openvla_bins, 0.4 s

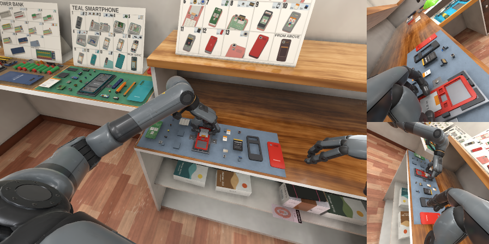R 372 123 389, 0 71 70, -67 -52 53, 96, tips 17 -13 122, 29 106 123, 6 107 125, -18 107 121. L 86 42 656, 0 70 71, -100 -6 6, 16, tips 17 -23 108, 26 -67 109, 6 -44 68, -13 -42 60. Base. Camera 507, 0 -70 -71

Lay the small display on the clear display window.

128 128 128 128 128 128 255 128 128 128 128 128 128 128 128 128 128 128 128 128 128 128 128 128 128 54 127 131 128 128 125 128 128 128 128 128 128 128 128 128 128
